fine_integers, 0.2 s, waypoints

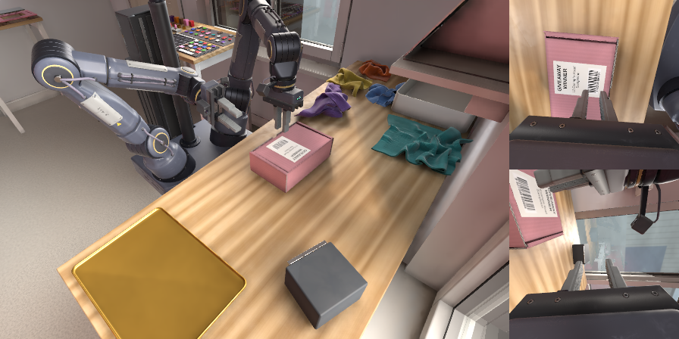R 375 -72 201, 98 -2 -17, 17 0 98, 40. L 418 68 132, 6 -5 -100, -100 1 -6, 19. Base. Camera 854 -476 606, -52 51 -68, 72 70 -3
37484,-7193,20094,13455,13211,11093,4003,41821,6755,13212,-21986,22316,-1139,1909,0,0,0

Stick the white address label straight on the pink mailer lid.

37459,-7197,20082,13463,13213,11094,4003,42429,9373,16646,-21693,21955,-1471,5189,-20,28,1
